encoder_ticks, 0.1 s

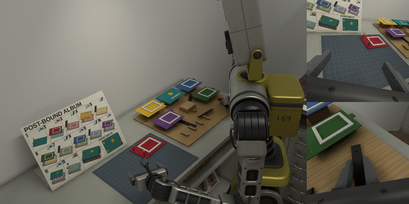R joints 32 96 -121 116 -28 -71 -13, 127 -577 20, 41 -69 -60, -86 -51 0, 23. L joints -4 9 11 114 -110 76 -61, 425 147 126, 50 -78 -37, -84 -54 0, 110. Torso joints 465. Base. Camera 134 1005 973, 22 -83 -51, -97 -21 -8
2408,3137,669,3370,1735,1239,1902,23,1997,2146,2178,3340,794,2913,1357,110,465,0,0,2048

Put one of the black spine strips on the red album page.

2408,3139,669,3371,1737,1240,1899,9,1997,2146,2178,3341,794,2913,1357,110,465,0,0,2048
